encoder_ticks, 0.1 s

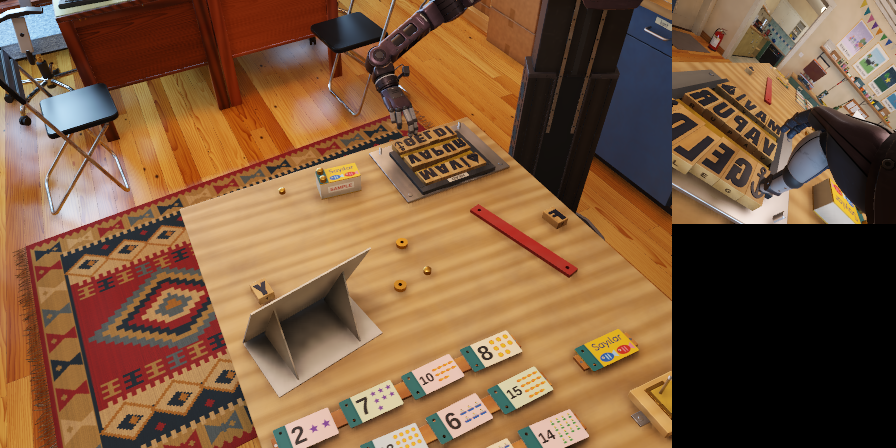R joints -30 45 36 67 115 -67 -95, 269 -485 88, 27 15 -95, 82 48 31, 66, tips 12 0 105, 20 79 105, 6 79 105, -8 34 55, -18 33 50. Torso joints 848. Base. Camera 1578 -442 1005, -70 -14 -70, -13 99 -7
1703,2562,2455,2805,3354,1283,965,66,12,0,105,20,79,105,6,79,105,-8,34,55,-18,33,50,848,0,0,2048

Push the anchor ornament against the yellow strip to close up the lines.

1711,2566,2447,2804,3351,1286,970,66,12,0,105,20,79,105,6,79,105,-8,35,55,-18,33,49,848,-19,-14,2058
